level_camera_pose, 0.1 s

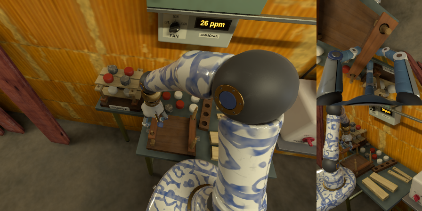R -23 604 340, 0 100 0, -99 0 16, 36, tips 0 -29 146, 20 14 145, -20 14 145. Base. Head 18 55. Camera 1556, 0 82 57, 100 0 0
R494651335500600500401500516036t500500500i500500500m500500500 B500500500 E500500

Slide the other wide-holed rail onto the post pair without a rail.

R494657335501600500401501516021t500507498i498497499m502497499
